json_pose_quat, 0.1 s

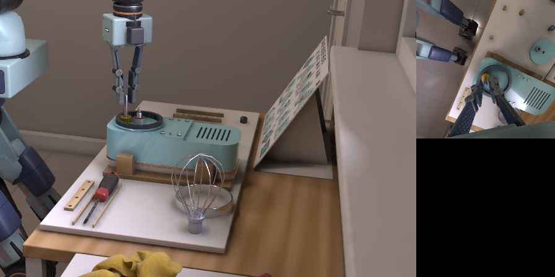R 363 -80 907, 0 1 -100, 79 61 0, 17. Base. Camera 685 -1514 1366, -8 93 -35, 99 11 6
{"arm": {"position": [0.363, -0.080, 0.907], "rotation": [0.002, -0.439, -0.898, -0.002], "gripper": 0.017}, "base": [0.000, 0.000, 0.000]}

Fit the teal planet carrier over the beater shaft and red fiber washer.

{"arm": {"position": [0.364, -0.080, 0.910], "gripper": 0.024}}
